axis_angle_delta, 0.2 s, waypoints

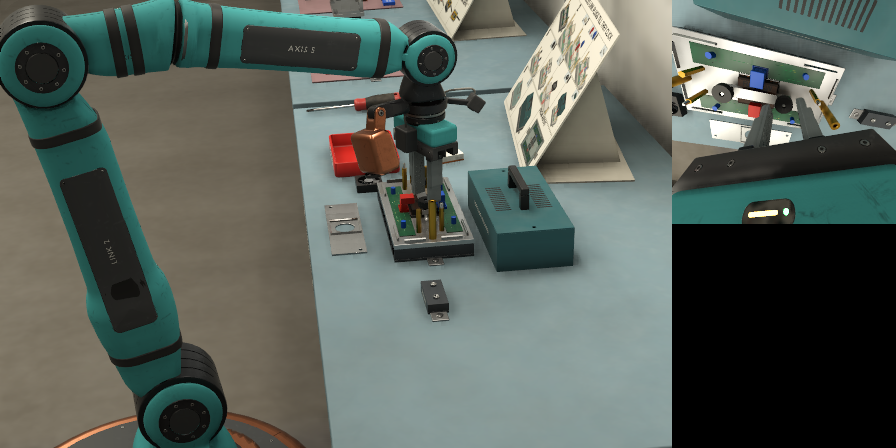R 482 -73 82, 0 0 -100, 8 -100 0, 34. Base. Camera -269 -1447 782, 36 83 -43, 91 -42 -5

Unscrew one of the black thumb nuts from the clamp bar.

position: -0.1 0.1 -1.2
base: 0.0 0.0 0.0
